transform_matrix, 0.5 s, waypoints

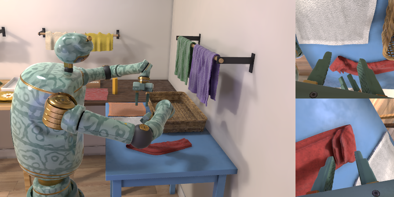R 448 41 67, -46 34 -82, -66 48 58, 36. L 472 251 161, -10 -33 -94, 95 -31 0, 47. Base. Camera 261 -1232 715, 15 93 -33, 99 -15 4
right matrix: -0.588 -0.663 -0.463 0.448 -0.809 0.478 0.344 0.041 -0.007 0.577 -0.817 0.067; gripper: 0.036
left matrix: 0.294 0.950 -0.104 0.472 0.892 -0.312 -0.327 0.251 -0.344 0.003 -0.939 0.161; gripper: 0.047
base: 0.000 0.000 0.000

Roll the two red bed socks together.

right matrix: -0.589 -0.804 -0.085 0.420 -0.808 0.586 0.061 0.060 0.001 0.104 -0.995 0.086; gripper: 0.045
